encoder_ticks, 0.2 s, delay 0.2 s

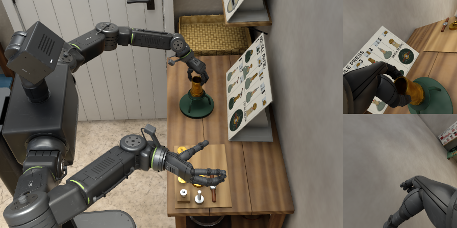R joints -8 125 21 135 -153 71 15, 525 -302 626, 96 27 -4, 27 -96 2, 81, tips 13 -10 103, 18 89 104, 3 90 105, -11 90 102, -24 88 86. L joints 52 61 -63 67 100 -45 -39, 576 421 168, 0 0 -100, -87 50 0, 39, tips 14 -12 104, 20 -64 105, 4 -65 105, -8 -36 47, -18 -35 42. Torso joints 852. Base. Camera 410 -873 1473, 2 65 -76, 100 -8 -4
1953,3465,2288,3586,311,2858,2219,81,13,-10,103,18,89,104,3,90,105,-11,90,102,-24,88,86,2642,2743,1331,2805,3183,1532,1606,39,14,-12,104,20,-64,105,4,-65,105,-8,-36,47,-18,-35,42,852,0,0,2048

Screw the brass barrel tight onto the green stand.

1952,3465,2288,3586,311,2858,2219,81,13,-10,103,18,89,104,3,90,105,-11,90,102,-24,88,86,2641,2742,1332,2802,3183,1532,1606,42,14,-11,104,20,-66,105,5,-66,105,-8,-35,47,-18,-35,43,852,0,0,2048
